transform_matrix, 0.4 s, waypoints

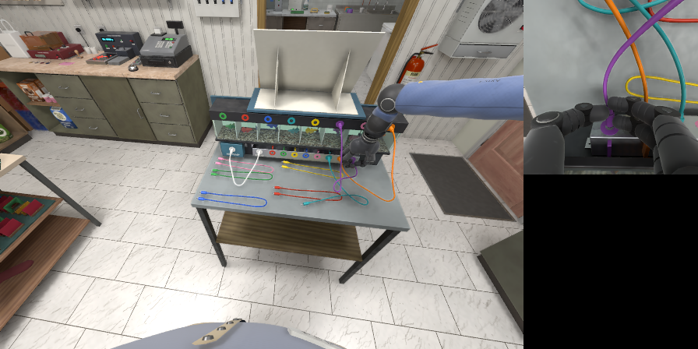R 849 -333 61, 19 -1 -98, 5 100 0, 0, tips 0 -14 159, 15 4 160, -15 13 161. Base. Camera 136 3 707, 68 9 -73, 13 -99 -1
matrix: -0.981 0.051 0.186 0.849 0.051 0.999 -0.005 -0.333 -0.186 0.004 -0.983 0.061; gripper: 0.000; thumb: 0.000 -0.014 0.159; index: 0.015 0.004 0.160; middle: -0.015 0.013 0.161
base: 0.000 0.000 0.000

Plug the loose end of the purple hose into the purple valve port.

matrix: -0.980 0.052 0.190 0.864 0.052 0.999 -0.004 -0.332 -0.190 0.006 -0.982 0.063; thumb: 0.000 0.009 0.142; index: 0.015 -0.013 0.148; middle: -0.015 -0.009 0.148
